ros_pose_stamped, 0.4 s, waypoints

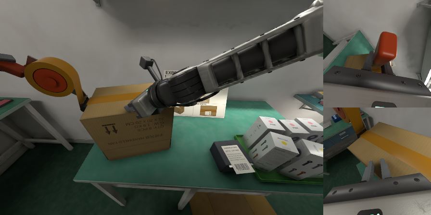R 402 101 303, 39 73 -56, 88 -47 1, 20. L 423 419 433, 84 -33 -43, 14 -64 76, 22. Base. Head 0 40. Camera 124 0 528, 77 0 -64, 0 -100 0
right_pose: {position: {x: 0.4021, y: 0.1010, z: 0.3034}, orientation: {x: -0.757, y: -0.457, z: -0.402, w: 0.239}}
right_gripper: {position: 0.0198}
left_pose: {position: {x: 0.4232, y: 0.4194, z: 0.4330}, orientation: {x: 0.805, y: 0.258, z: 0.416, w: 0.336}}
left_gripper: {position: 0.0217}
base: {forward: 0.0000, left: 0.0000, turn_left: 0.000}
head: {pan: 0.001, tilt: 0.700}

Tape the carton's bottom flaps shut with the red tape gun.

right_pose: {position: {x: 0.4016, y: 0.1008, z: 0.2917}, orientation: {x: -0.763, y: -0.459, z: -0.391, w: 0.233}}
left_pose: {position: {x: 0.4234, y: 0.4232, z: 0.4014}, orientation: {x: 0.799, y: 0.264, z: 0.413, w: 0.348}}
left_gripper: {position: 0.0004}
base: {forward: 0.0000, left: 0.0000, turn_left: -0.001}
